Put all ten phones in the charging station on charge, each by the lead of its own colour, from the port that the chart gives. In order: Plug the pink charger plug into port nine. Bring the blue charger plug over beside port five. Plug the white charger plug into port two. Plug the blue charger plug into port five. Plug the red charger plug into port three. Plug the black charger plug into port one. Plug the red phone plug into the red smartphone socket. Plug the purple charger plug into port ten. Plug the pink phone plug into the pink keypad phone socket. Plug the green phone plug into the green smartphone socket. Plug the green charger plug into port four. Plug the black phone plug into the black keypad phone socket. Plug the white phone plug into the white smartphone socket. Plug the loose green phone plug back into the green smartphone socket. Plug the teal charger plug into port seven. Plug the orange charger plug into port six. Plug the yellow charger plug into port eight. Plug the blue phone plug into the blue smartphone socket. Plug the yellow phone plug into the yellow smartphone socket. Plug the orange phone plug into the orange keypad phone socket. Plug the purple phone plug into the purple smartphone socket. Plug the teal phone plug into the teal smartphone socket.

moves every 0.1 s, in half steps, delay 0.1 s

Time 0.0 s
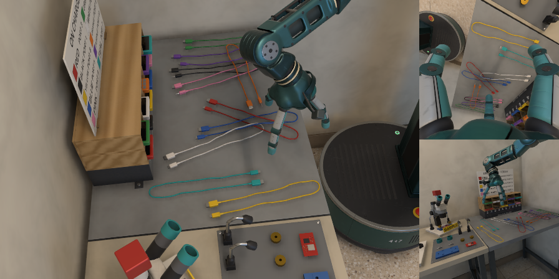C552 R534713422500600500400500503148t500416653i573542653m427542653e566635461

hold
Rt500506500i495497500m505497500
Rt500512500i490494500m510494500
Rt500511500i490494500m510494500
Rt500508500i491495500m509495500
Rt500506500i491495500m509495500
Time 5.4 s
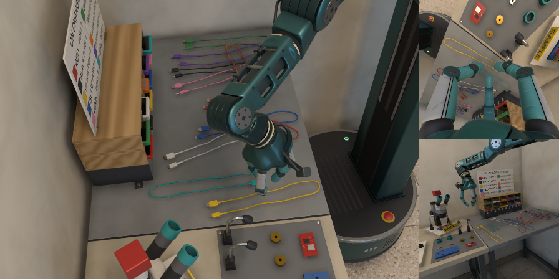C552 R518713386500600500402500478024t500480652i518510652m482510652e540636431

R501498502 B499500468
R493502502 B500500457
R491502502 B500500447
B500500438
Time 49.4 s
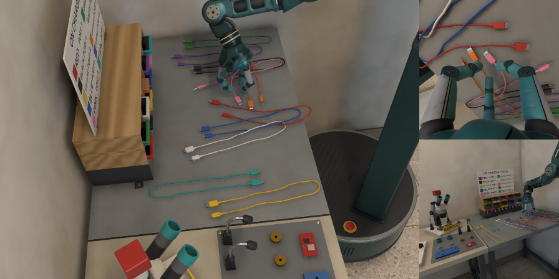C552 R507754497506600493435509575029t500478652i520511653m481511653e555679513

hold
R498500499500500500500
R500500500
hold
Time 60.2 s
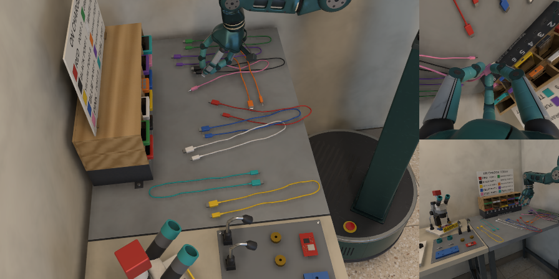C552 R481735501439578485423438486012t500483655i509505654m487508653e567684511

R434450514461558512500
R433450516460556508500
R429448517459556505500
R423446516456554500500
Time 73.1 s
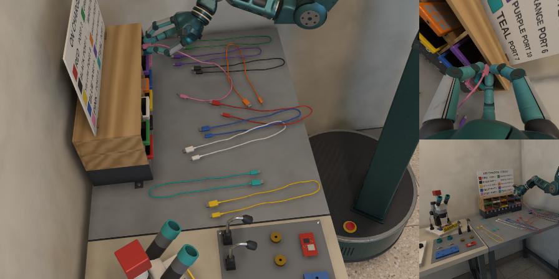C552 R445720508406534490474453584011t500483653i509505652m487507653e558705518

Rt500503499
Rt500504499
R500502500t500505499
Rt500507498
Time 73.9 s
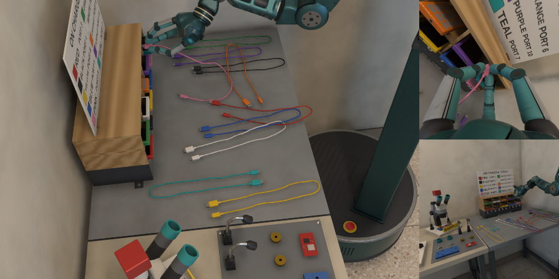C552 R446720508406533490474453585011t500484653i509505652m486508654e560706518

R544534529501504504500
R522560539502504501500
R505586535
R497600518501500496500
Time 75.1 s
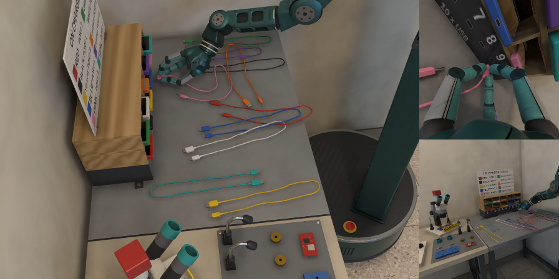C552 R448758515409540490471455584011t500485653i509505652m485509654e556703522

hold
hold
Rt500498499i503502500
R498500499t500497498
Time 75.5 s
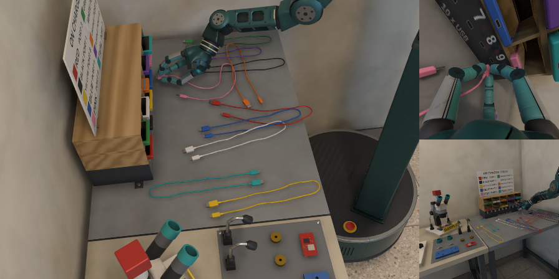C552 R448758515409541490471455584011t500485653i509505652m485508654e556703522

hold
Rt500503497
Rt500508497
Rt500509498
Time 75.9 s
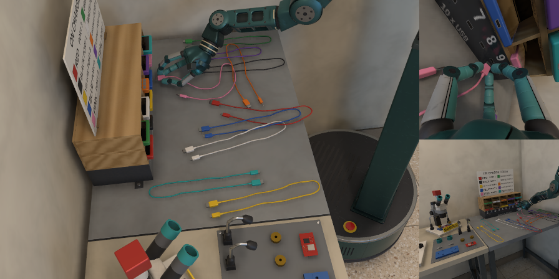C552 R448758515409541490471455584014t500480652i512507652m489506652e555703522

hold
hold
hold
hold
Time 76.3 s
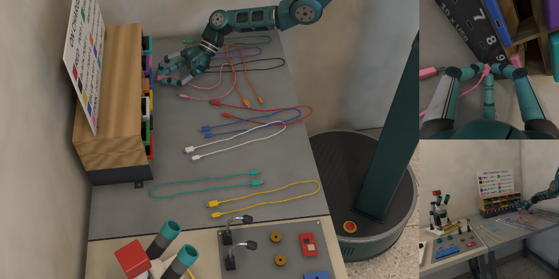C552 R448758515409541490471455584014t500482653i512507652m488507653e555703522

hold
hold
hold
hold
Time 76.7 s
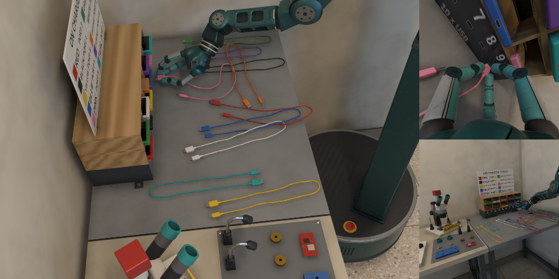C552 R448758515409541490471455584014t500482653i512507652m488507653e555703522

hold
hold
hold
hold
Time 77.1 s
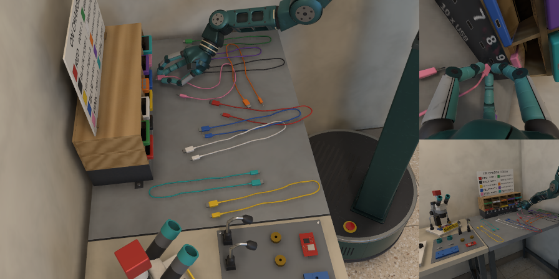C552 R448758515409541490471455584014t500482653i512507652m488507653e555703522

hold
hold
hold
hold
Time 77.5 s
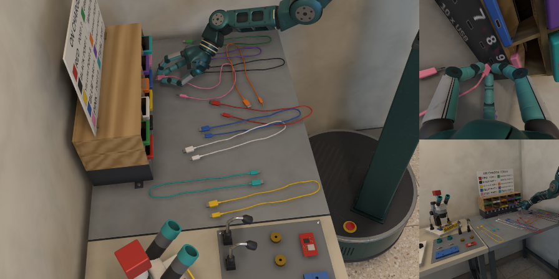C552 R448758515409541490471455584014t500482653i512507652m488507653e555703522

hold
hold
Rt500504499i496498500
Rt500507499
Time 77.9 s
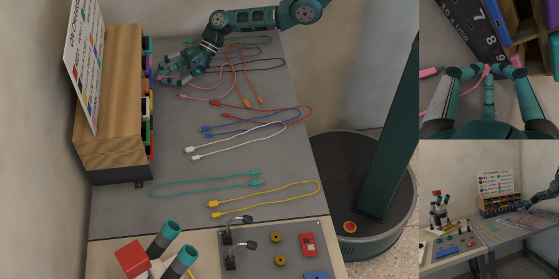C552 R448758515409541490471455584014t500482653i512507652m488507653e555703522

Rt500509498i496498500
Rt500511497
Rt500512495
Rt500512493
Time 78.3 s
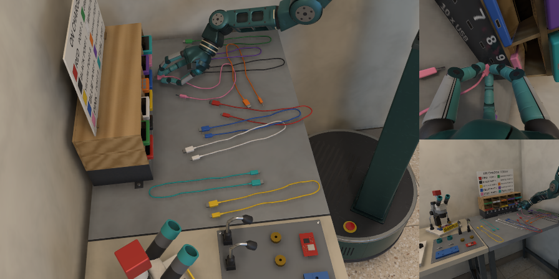C552 R448758515409541490471455584010t500484654i507504652m486508654e555703522

hold
hold
hold
R496500499496502499500
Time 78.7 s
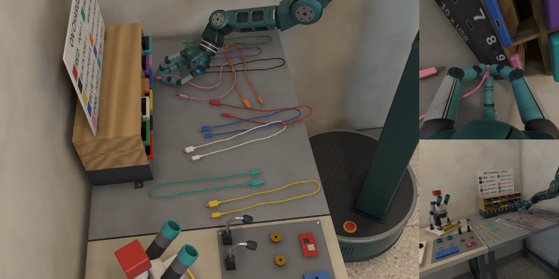C552 R448758515409541490471455584010t500487651i507504652m484509655e555703522

R490500499492504500500
R486500498489504501500
R488502499491504502500
R490500499494502500500
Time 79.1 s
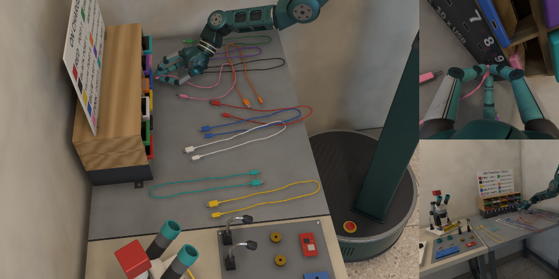C552 R446758515409540490473460587010t500487651i507504652m484509655e552701522

R492500498
R496502499
R496502499
hold
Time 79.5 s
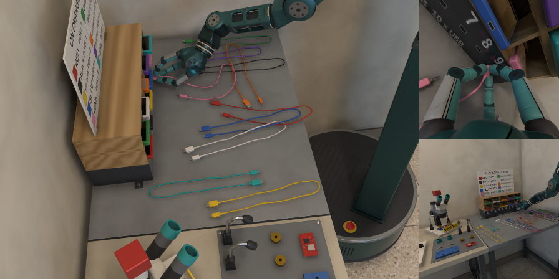C552 R445758515409540490473461588010t500487651i507504652m484509655e550700523

R498498499
R498496499
hold
R496498499
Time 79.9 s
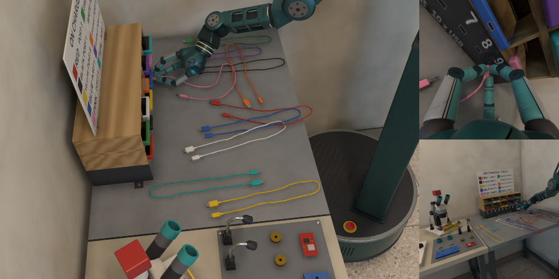C552 R444758515409540490473461588010t500488651i507504652m484509655e550700523

hold
hold
R496500499
hold
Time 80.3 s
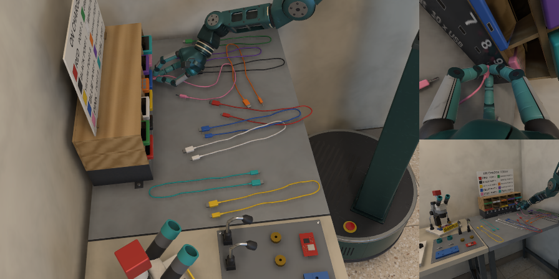C552 R444758515409540490473461588010t500488651i507504652m484510655e550700523

hold
hold
hold
hold
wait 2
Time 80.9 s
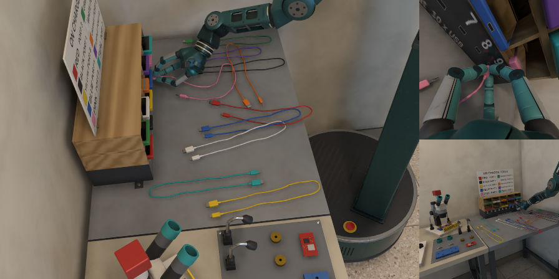C552 R444758515409540490473461588010t500488651i507504652m484510655e550700523

hold
R502500501
R508500500
R516500500
R522500502
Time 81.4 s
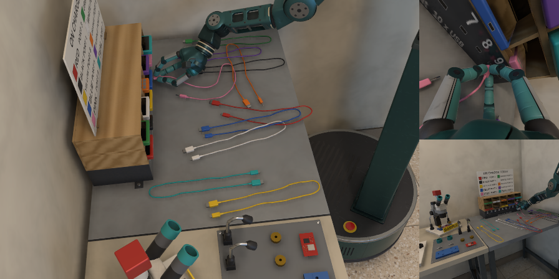C552 R446758515409540490473461588010t500488651i507504652m483510655e553701522

R518502503
hold
R500500500
hold
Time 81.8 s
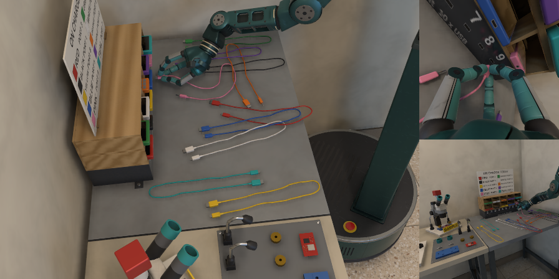C552 R448758515409540490473461588010t500488651i507504652m483510655e555703522

hold
hold
hold
hold
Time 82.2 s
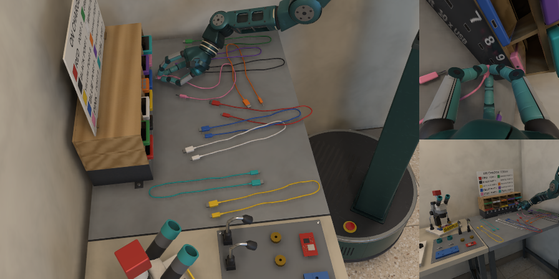C552 R448758515409540490473461588010t500488651i507504652m483510655e555703522

hold
R497500497511504499500
R493500494522508496500
R492498492526510495500
R491498493526510497500
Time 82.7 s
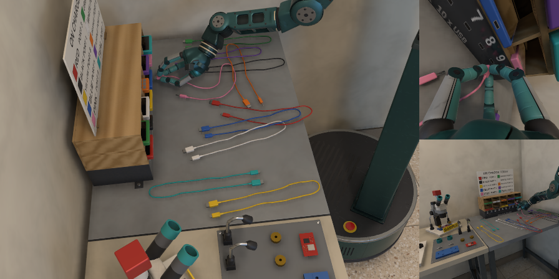C552 R447758514409542499476451584010t500488651i507504652m483510655e557704519

R493500494526510497500
R491500495524508496500
R491500495516506496500
R492500498
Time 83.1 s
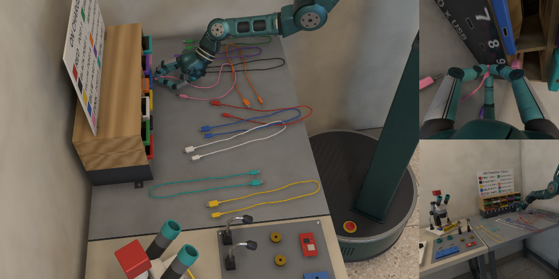C552 R445758514410543510480439577010t500488651i507504652m483510655e556704516

R496500499
R498500499
R498500499
R498500501
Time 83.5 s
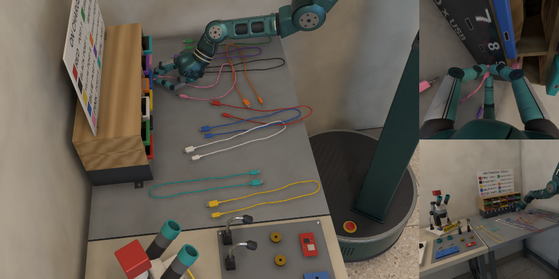C552 R444758513411544512480438576010t500488651i507504652m483510655e555703515

R498498501
hold
R498498499
hold
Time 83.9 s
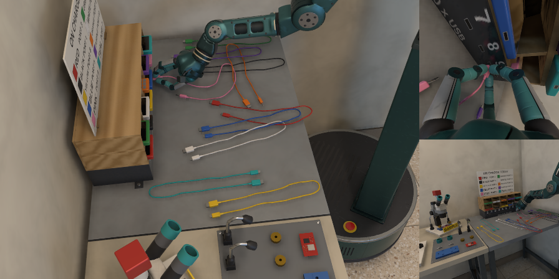C552 R444758514411544512480439576010t500488651i507504652m483510655e555703515

R496500499
hold
R496500499
hold
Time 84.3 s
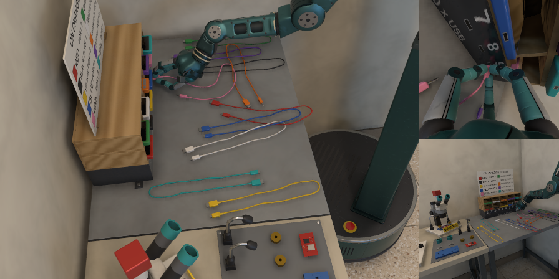C552 R444758513411544512480439576010t500488651i507504652m483510655e555703515

hold
hold
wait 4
Rt500493503
R498500501t500489505
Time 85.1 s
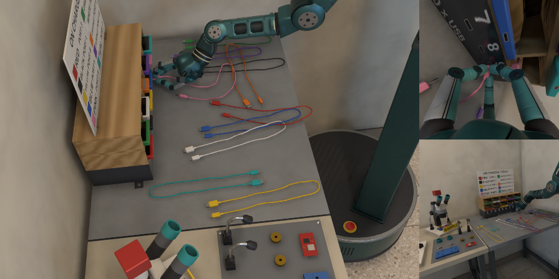C552 R444758513411544512480439576011t500486651i507504652m484509654e555703515

Rt500488505
Rt500494502m506496497
R500500500t500504499
Rt500513495
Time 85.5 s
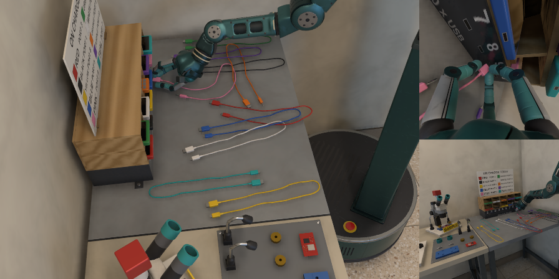C552 R444758514411544512480439576012t500475656i507504652m492505651e555703515

Rt500519492m501499501
Rt500524490m504497501
Rt500523490m508496499
Rt500521491m509495498
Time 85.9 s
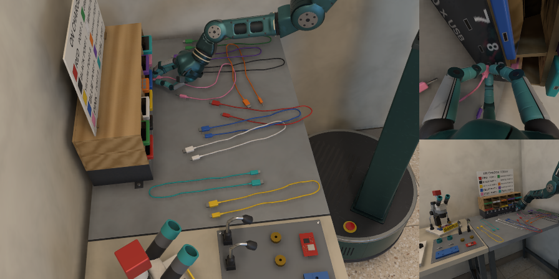C552 R444758513411544512480439576010t500490651i507504652m482511658e555703515

Rt500519491m513492496
Rt500515494
Rt500508497
hold
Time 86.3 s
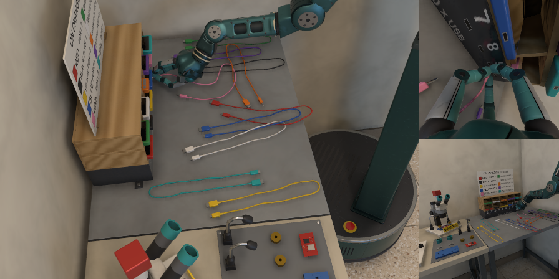C552 R444758513411544512480439576009t500496650i509505653m479512660e555703515

hold
hold
R506500502t500492502
R512500501t500493501
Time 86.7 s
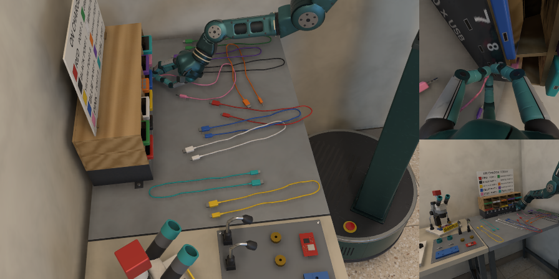C552 R444758514411544512480438576010t500493651i509505653m480512659e556704515

R516502500t500494500m515491494
R516500502t500495501m504498499
Rt500498501
R504500501t500500501
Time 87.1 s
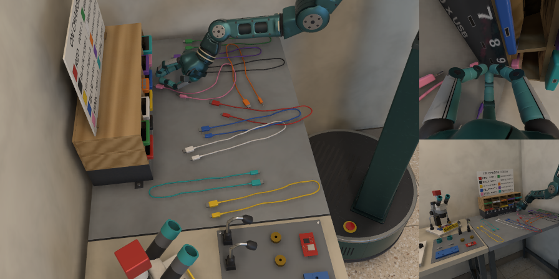C552 R447758514411544512480439576004t500486652i508505653m493504655e559705515

hold
Rt500501500
hold
hold
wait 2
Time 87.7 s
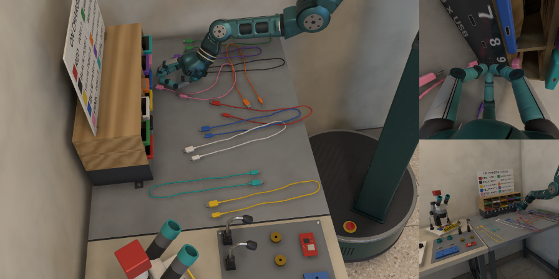C552 R447758514411544512480439576003t500488653i508505653m493504655e559705515

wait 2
R513478499498502501500t500498500i504503500m494503497
R532456499494504498500t500492500i509505500m489506497
R555448497484510489500i509505500
R574450496475514478500
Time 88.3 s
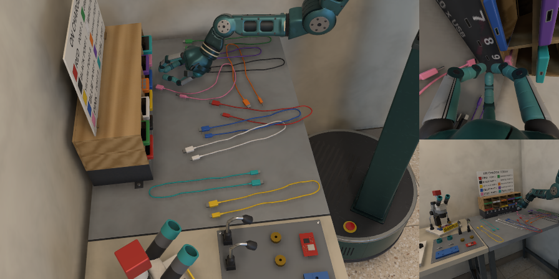C552 R454751514413547512481443580018t500481653i515508652m486508652e566708515

R585454495472520465500
R587460495473522455500
R585464495480522453500
R580468496487518459500
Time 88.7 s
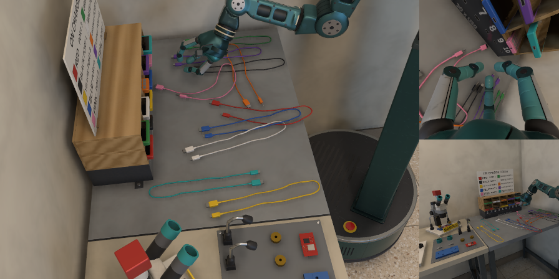C552 R475742512435575513480466592024t500480653i517510653m483510652e572710515

R572474495492514471500
R559480496497508482500
R534488497
R511496499
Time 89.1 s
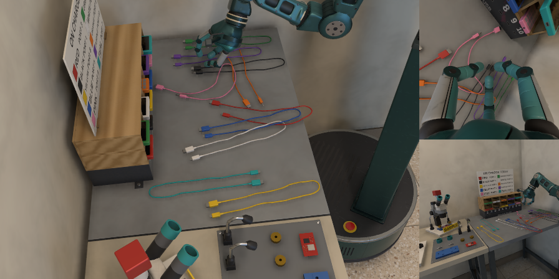C552 R485738512444581514482471594024t500480653i518510653m483510652e575711514

hold
hold
R500500500
hold
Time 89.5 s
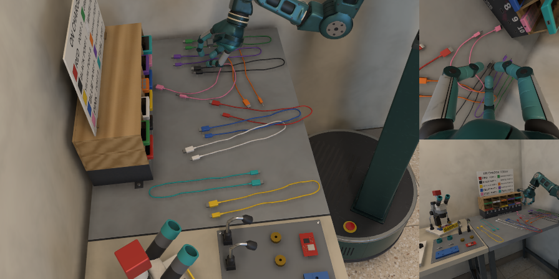C552 R485738512444582514481471594024t500480653i518510653m483510652e575711514

hold
hold
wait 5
Rt500504500i504503500m504498501
hold
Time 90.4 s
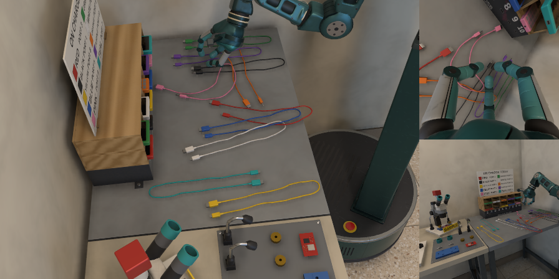C552 R485738512444582514481471594023t500481653i518511653m483510653e575711514

Ri505503500m504498501
Ri505503500m504498500
Rm504497500
Rm505497499
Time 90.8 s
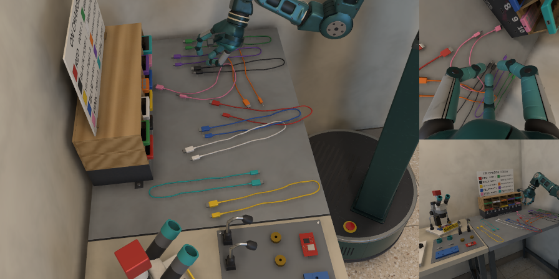C552 R485738512444582514481471594022t500484652i524514653m488507653e575711514

Rm505497499
hold
hold
Rt500505501
hold
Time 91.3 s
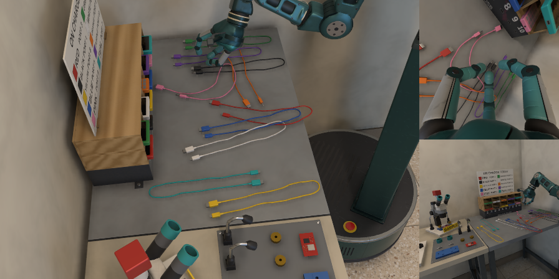C552 R485738512444582514481471594019t500484653i525515653m493504652e575711514

Rt500507500
hold
hold
Rt500501499
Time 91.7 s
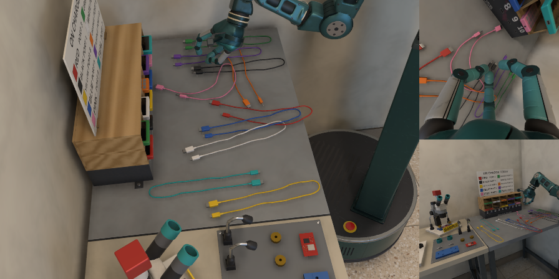C552 R485738512444582514481471594014t500491653i525515653m494504652e575711514

hold
hold
hold
Rm504498497
hold
Rm504498497
hold
hold
Rm503498498
hold
hold
hold
Rm506496496
hold
hold
Rm506497496
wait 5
Ri497498500
hold
hold
hold
hold
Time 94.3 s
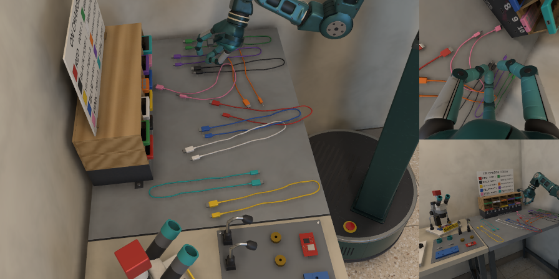C552 R485738512444582514481471594010t500491653i522513653m496503650e575711514

hold
hold
hold
hold
Rt500505498
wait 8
R490518493497510495500t500490500i494497500m488507503
R481532486496520491500t500489500i495497500m487508503
R479532486494536484500
R484524489492552477500t500496500
